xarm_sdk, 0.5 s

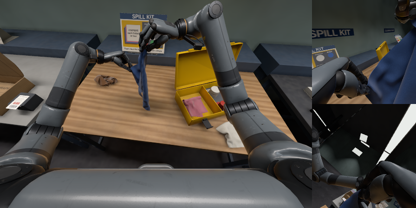R 521 47 457, -14 74 -66, -18 64 75, 0, tips 16 40 124, 24 53 125, 6 49 126, -14 43 56. L 612 145 301, -11 -60 -79, -80 53 -29, 0, tips 16 -41 125, 24 -53 125, 6 -47 124, -14 -43 56. Base. Head 0 55. Camera 122 0 660, 57 0 -82, 0 -100 0
right.set_servo_cartesian([520.6, 47.1, 456.9, 131.5, 2.4, -167.3])
right.set_gripper_position(0)
right.move_thumb(16.1, 40.4, 124.4)
right.move_index(23.9, 52.5, 125.2)
right.move_middle(5.6, 49.2, 125.8)
right.move_ring(-13.5, 42.6, 56.1)
left.set_servo_cartesian([611.7, 144.9, 301.2, -159.8, -32.6, -134.9])
left.set_gripper_position(0)
left.move_thumb(16.1, -40.7, 124.8)
left.move_index(24.0, -53.0, 125.4)
left.move_middle(5.6, -46.9, 124.3)
left.move_ring(-13.5, -42.6, 56.2)
base.move(0.0, 0.0, 0.0)
head.move(0.1, 55.1)

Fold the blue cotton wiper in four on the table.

right.set_servo_cartesian([527.8, 34.6, 438.0, 131.4, 1.9, -176.2])
right.move_thumb(18.7, 61.7, 116.1)
right.move_index(23.0, 42.2, 121.6)
right.move_middle(5.6, 39.2, 120.0)
right.move_ring(-13.4, 42.1, 56.4)
left.set_servo_cartesian([616.3, 173.5, 324.9, -152.1, -22.4, -130.0])
left.move_thumb(18.9, -62.6, 116.8)
left.move_index(23.0, -42.3, 121.3)
left.move_middle(5.6, -39.4, 120.4)
left.move_ring(-13.4, -42.1, 56.5)
